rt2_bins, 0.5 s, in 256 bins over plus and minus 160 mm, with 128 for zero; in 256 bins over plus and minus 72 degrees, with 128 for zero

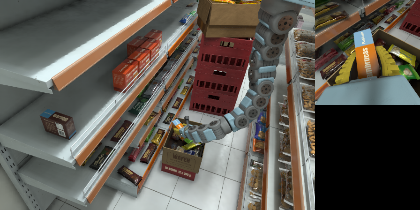R 388 193 333, 79 -25 -56, -17 -97 19, 41. Base. Camera -321 1034 1411, 58 -52 -63, -64 -77 4

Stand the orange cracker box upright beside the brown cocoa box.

0 129 125 152 128 128 128 167 128 128 128
